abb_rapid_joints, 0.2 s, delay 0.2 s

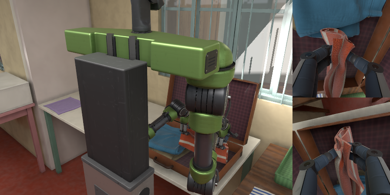R joints -19 1 112 -21 -64 -154, 553 -107 925, 21 0 -98, -97 10 -21, 7, tips 0 -12 142, 12 11 144, -12 13 144. L joints -17 1 112 -18 -64 -159, 554 121 926, 21 0 -98, 98 7 21, 6, tips 0 13 143, 12 -11 144, -12 -11 144. Torso joints 664. Base. Camera -568 -541 1699, 69 61 -39, 65 -76 -2
T_ROB_R: MoveAbsJ [-18.7,1.1,111.6,-20.5,-64.4,-154.2], vmax, fine, tool0;
T_ROB_R: g_MoveTo 6.5;
T_ROB_R: Set_thumb [0.0,-11.7,142.1];
T_ROB_R: Set_index [11.5,11.0,143.8];
T_ROB_R: Set_middle [-11.5,12.8,144.4];
T_ROB_L: MoveAbsJ [-16.5,0.5,112.5,-17.5,-63.7,-158.6], vmax, fine, tool0;
T_ROB_L: g_MoveTo 6.4;
T_ROB_L: Set_thumb [0.0,12.8,142.8];
T_ROB_L: Set_index [11.5,-10.7,143.8];
T_ROB_L: Set_middle [-11.5,-10.6,143.8];
Set_torso [664.0];
Set_base [0.0,0.0,0.0];

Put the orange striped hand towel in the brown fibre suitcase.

T_ROB_R: MoveAbsJ [-17.6,3.5,104.5,-21.0,-58.7,-153.2], vmax, fine, tool0;
T_ROB_R: g_MoveTo 0.0;
T_ROB_R: Set_thumb [0.0,12.3,128.8];
T_ROB_R: Set_index [11.5,-7.1,135.6];
T_ROB_R: Set_middle [-11.5,-8.0,135.1];
T_ROB_L: MoveAbsJ [-15.4,2.9,105.4,-17.7,-57.8,-157.8], vmax, fine, tool0;
T_ROB_L: g_MoveTo 0.0;
T_ROB_L: Set_thumb [0.0,-12.8,128.3];
T_ROB_L: Set_index [11.5,7.9,135.6];
T_ROB_L: Set_middle [-11.5,8.2,134.9];
Set_base [0.0,0.1,0.0];
